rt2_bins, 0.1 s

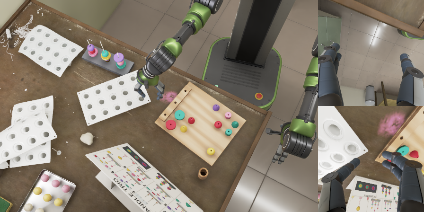R 565 -396 105, 20 10 -97, -20 98 6, 48, tips 0 -33 145, 12 32 146, -12 33 147. L 627 163 94, 0 0 -100, -100 0 0, 126, tips 0 75 145, 12 -74 147, -12 -74 147. Camera 1074 -136 1357, -35 -16 -92, -28 96 -6

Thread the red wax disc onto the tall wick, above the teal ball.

0 139 142 124 128 128 126 158 128 128 128 128 128 128 128 128 128 128 128 128 128 128 128 0 128 128 128 128 128 128 128 128 128
